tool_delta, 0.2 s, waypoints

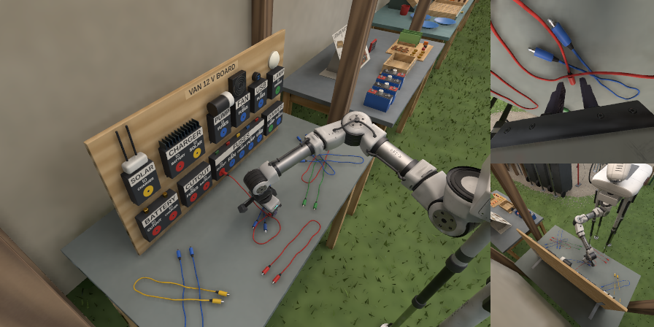R 84 911 717, 26 94 24, -68 0 74, 29. Base. Camera 946, -1 68 73, 100 1 0

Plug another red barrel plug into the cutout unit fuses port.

R502500514500501500500 B500500500
